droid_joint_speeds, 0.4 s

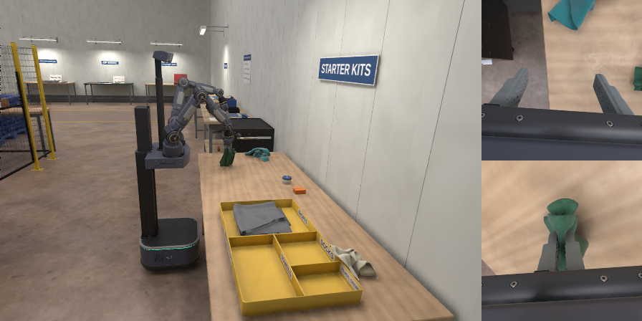R joints -19 38 -10 103 0 32 38, 489 -71 970, 14 27 -95, -45 -84 -30, 8. L joints -1 12 -9 89 -13 55 -14, 520 325 1164, 37 -5 -93, -14 -99 0, 84. Torso joints 581. Base. Camera 209 -2293 1594, 15 94 -30, 99 -15 2

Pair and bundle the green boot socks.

[0.62, -0.03, 0.31, 0.24, 0.15, -0.37, -0.54, 0.94, 0.00, 0.00, 0.00, 0.00, 0.00, 0.00, 0.00, 0.23, 0.000, 0.000, 0.000, 0.000]
